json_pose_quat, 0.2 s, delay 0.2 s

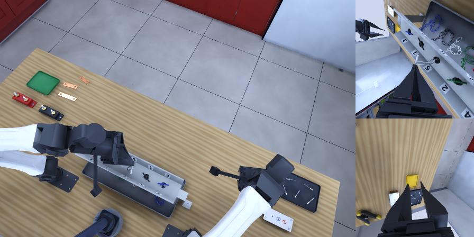R 327 -358 981, 38 -7 -92, 88 32 34, 27. L 194 -10 1021, 42 -65 -63, -7 67 -74, 3. Camera 54 -198 1788, 42 14 -90, 42 -90 6
{"right": {"position": [0.327, -0.358, 0.981], "rotation": [0.175, 0.576, 0.794, 0.086], "gripper": 0.027}, "left": {"position": [0.194, -0.010, 1.021], "rotation": [0.182, -0.120, 0.896, -0.388], "gripper": 0.003}}

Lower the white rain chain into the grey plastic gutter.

{"right": {"rotation": [0.174, 0.576, 0.794, 0.085]}, "left": {"position": [0.194, -0.010, 1.018], "rotation": [0.183, -0.121, 0.896, -0.386], "gripper": 0.000}}
